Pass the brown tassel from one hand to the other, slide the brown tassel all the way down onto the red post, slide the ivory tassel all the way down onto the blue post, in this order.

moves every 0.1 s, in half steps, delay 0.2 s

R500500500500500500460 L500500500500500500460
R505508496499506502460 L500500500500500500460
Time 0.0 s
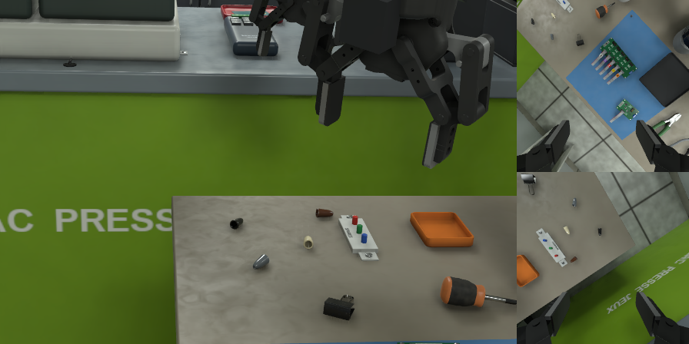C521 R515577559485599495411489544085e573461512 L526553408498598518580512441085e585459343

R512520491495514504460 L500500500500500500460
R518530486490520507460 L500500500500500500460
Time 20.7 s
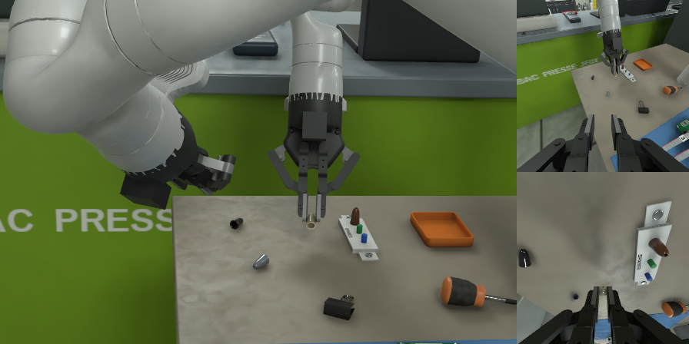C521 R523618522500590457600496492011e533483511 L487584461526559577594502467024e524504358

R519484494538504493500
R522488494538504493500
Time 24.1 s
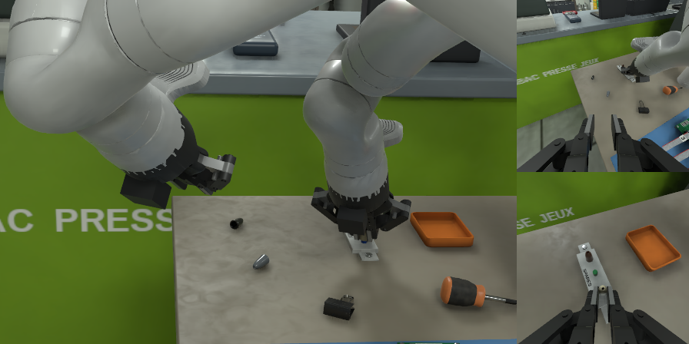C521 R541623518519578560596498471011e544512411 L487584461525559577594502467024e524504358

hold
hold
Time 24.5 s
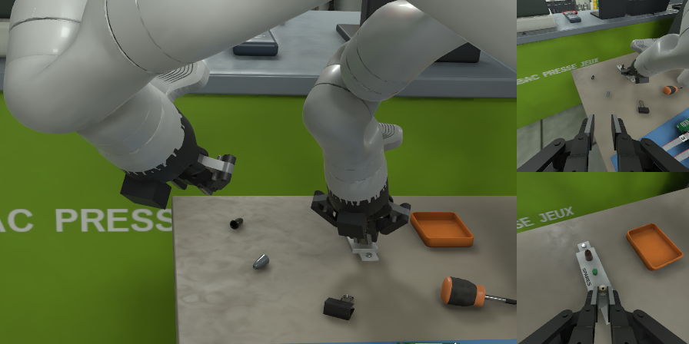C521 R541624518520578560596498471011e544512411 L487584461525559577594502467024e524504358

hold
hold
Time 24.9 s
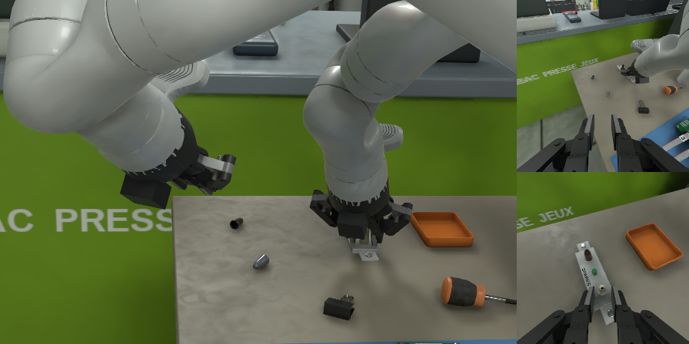C521 R542625518520577560596498471024e544513411 L487584461525559577594502467024e524504358

R496472495
R498456489
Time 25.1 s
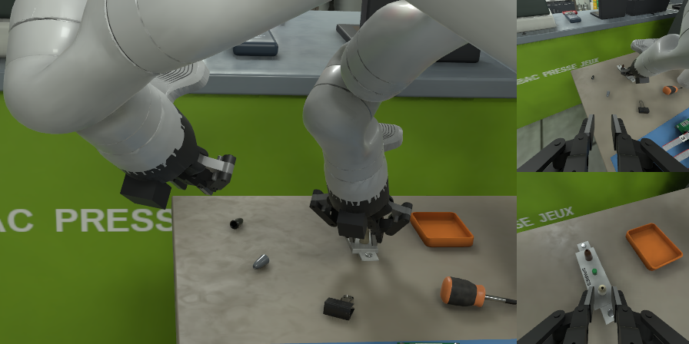C521 R541624517520577560596498471024e544513411 L487584461525559577594502467024e524504358

R496446485
R493442482500500500500
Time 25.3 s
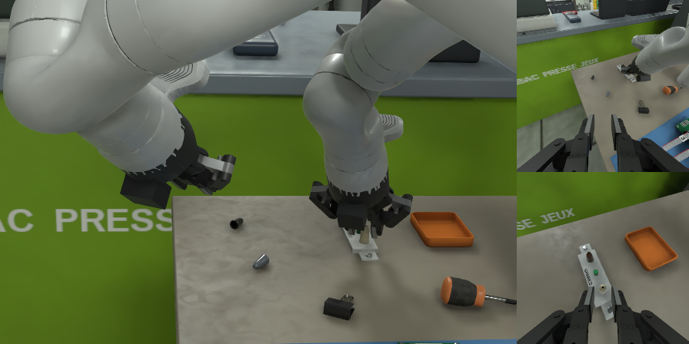C521 R541621517519578560596499471024e546511411 L487584461525559577594502467024e524504358

R491442481
R493444480
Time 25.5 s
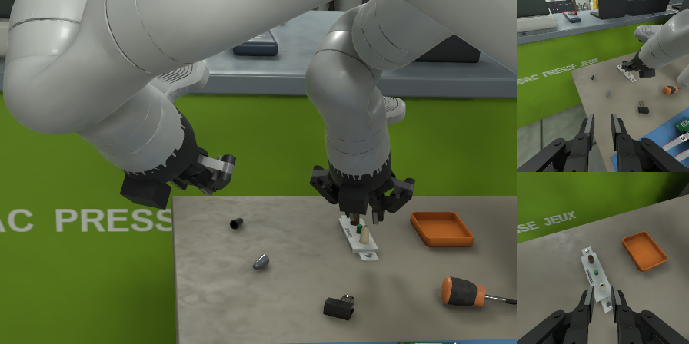C521 R540614515519578560596499471024e552507409 L487584461526559577594502467024e524504358

R494446478
R494454481
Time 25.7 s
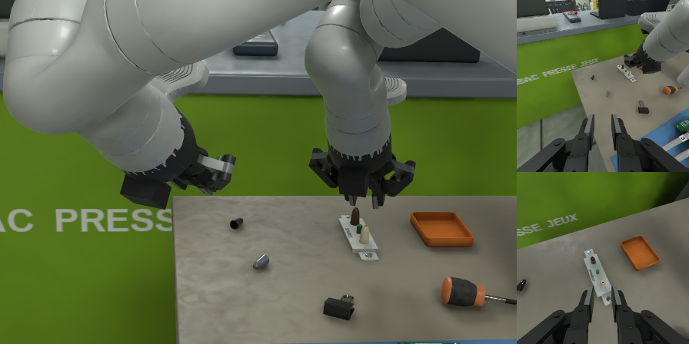C521 R540607512519578560596499471024e558503408 L487584461526559577594502467024e524504358

R494464485
R499482492
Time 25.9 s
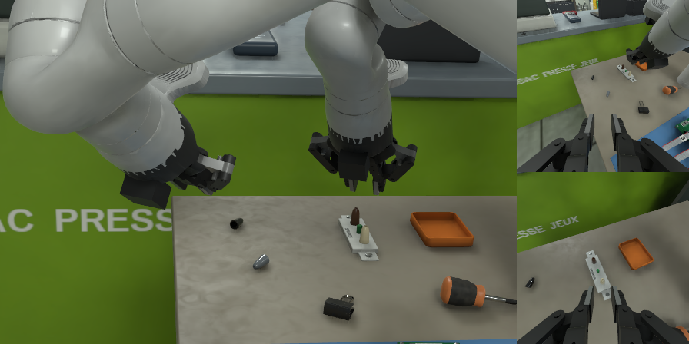C521 R539601510519578560596499471024e564501407 L487584461526559577594502467024e524504358

R500496497
hold
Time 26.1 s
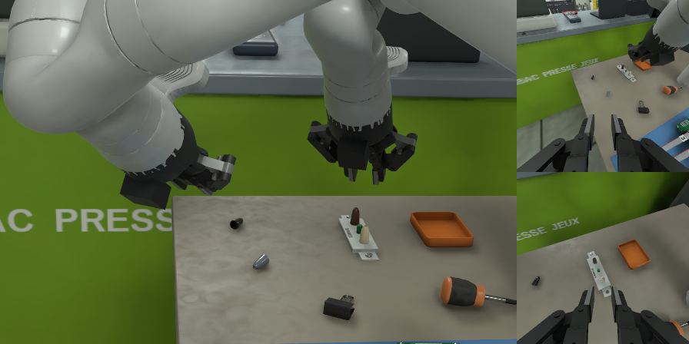C521 R538598509519578560596499471024e567499407 L487584461526559577594502467024e524504358

hold
hold
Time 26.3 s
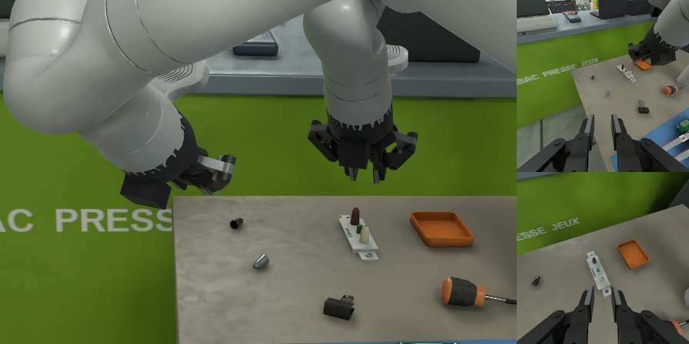C521 R538598508519578560596499471024e568499407 L487584461525559577594502467024e524504358

hold
hold
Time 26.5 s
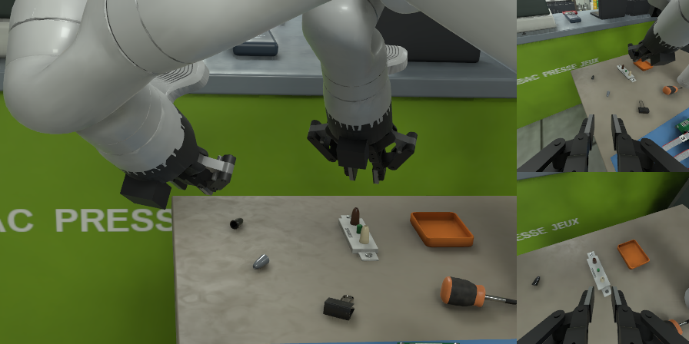C521 R538598508519578560596499471024e567500407 L487584461525559577594502467024e524504358

hold
hold
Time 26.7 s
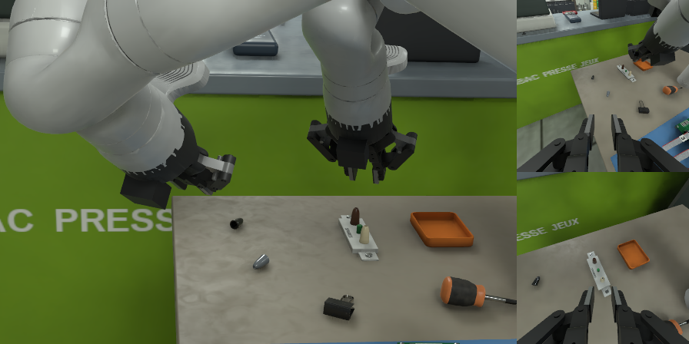C521 R538598508519578560596499471024e567500407 L487584461525559577594502467024e524504358

hold
hold
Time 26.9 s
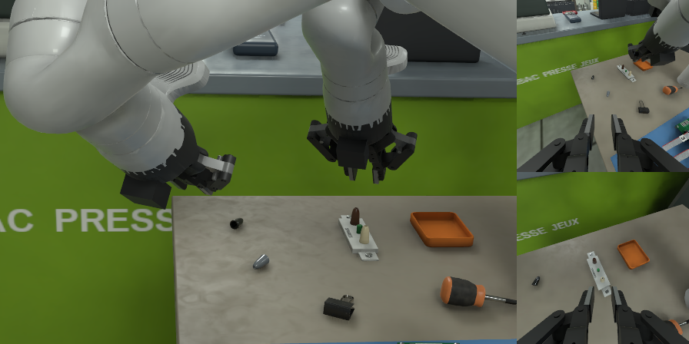C521 R538598508519578560596499471024e567500407 L487584461525559577594502467024e524504357

hold
hold
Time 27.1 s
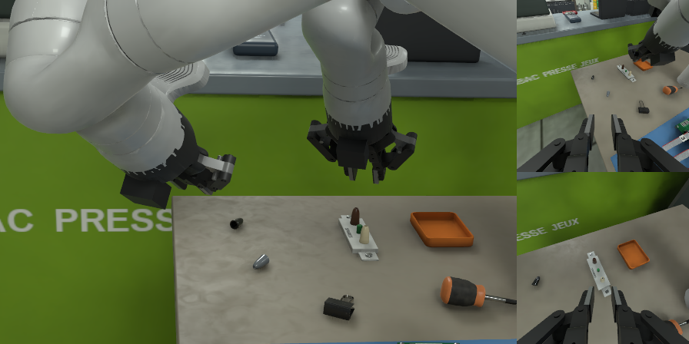C521 R538598508519578560596499471024e567500407 L487584461525559577594502467024e524504357

done
